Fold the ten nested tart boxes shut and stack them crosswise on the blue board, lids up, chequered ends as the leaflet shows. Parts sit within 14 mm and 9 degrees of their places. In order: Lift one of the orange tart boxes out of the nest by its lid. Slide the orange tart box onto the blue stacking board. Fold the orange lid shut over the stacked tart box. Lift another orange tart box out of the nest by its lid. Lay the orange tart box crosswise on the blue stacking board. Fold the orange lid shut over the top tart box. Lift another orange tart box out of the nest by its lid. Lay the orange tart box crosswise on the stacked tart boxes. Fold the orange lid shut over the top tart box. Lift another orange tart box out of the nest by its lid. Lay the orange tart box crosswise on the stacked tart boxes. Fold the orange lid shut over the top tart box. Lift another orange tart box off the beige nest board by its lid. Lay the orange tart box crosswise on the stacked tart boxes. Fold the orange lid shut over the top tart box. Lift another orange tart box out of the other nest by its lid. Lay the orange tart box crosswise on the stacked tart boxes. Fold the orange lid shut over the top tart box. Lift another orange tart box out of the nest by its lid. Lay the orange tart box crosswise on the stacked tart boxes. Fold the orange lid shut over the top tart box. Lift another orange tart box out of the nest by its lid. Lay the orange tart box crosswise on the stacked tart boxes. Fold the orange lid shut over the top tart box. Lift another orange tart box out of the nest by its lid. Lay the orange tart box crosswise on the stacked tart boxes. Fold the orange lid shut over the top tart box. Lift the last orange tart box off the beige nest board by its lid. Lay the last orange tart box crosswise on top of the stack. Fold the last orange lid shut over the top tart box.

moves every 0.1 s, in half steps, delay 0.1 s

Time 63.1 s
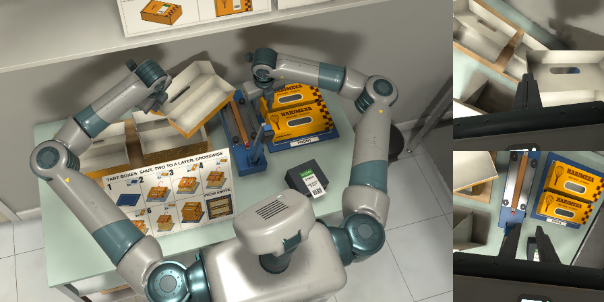C561 R541826465508600503594491532034e616766439 L454815458492596525555483582000e401764381

R434456479499550511500
R436460480499550511500
R435462481499550513500
R435464484499550513500
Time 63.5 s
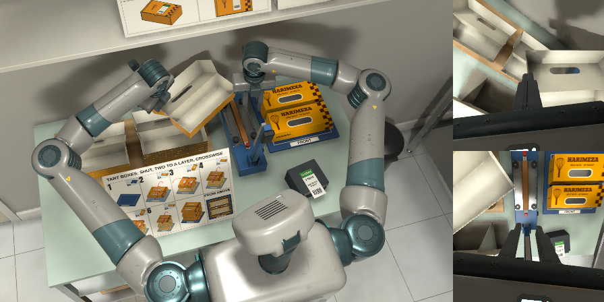C561 R530819462503600501600497504034e610762440 L455815458492596525555483582000e401764381

R435466484502550513500
R434470486502550513500 L502498497
R433474485503550511500
R432478487503550511500
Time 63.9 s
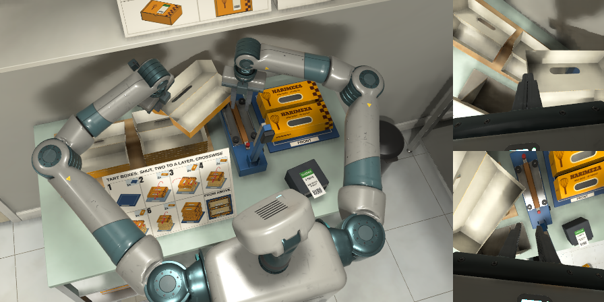C561 R520814460496600502597504476034e604760441 L455815458492596525555483582000e401764381

R431482488505550512500
R432486489506550510500
R436492491506548510500
R444496493505542507500
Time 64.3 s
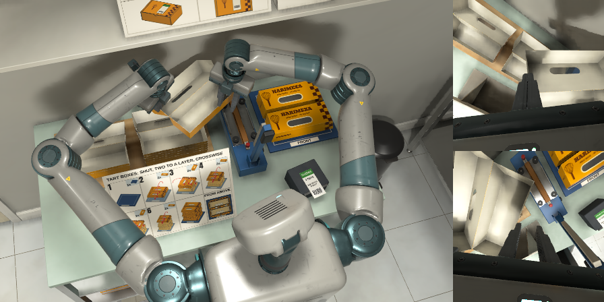C561 R508812458492599506586510450034e596758441 L455815458492596525555483582000e401764381

R456498493503534506500
R472498496
R486498497502510504500
hold
